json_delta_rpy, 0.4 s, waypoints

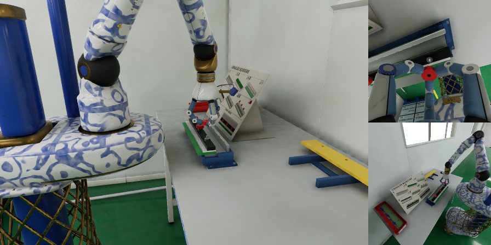R 381 57 122, 1 1 -100, -78 -63 -1, 24, tips 0 -21 132, 17 9 131, -17 9 131. Base. Camera 165 -772 406, 16 94 -30, 98 -18 -4

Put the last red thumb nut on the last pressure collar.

{"arm": {"position": {"x": 0.1, "y": 0.2, "z": -7.6}, "rotation": {"roll": 0.0, "pitch": 0.0, "yaw": -0.1}, "grip": 0.06, "thumb": {"thumb_x": 0.0, "thumb_y": 5.8, "thumb_z": -3.1}, "index": {"index_x": -9.3, "index_y": -4.8, "index_z": -5.6}, "middle": {"middle_x": 9.4, "middle_y": -4.8, "middle_z": -5.7}}}
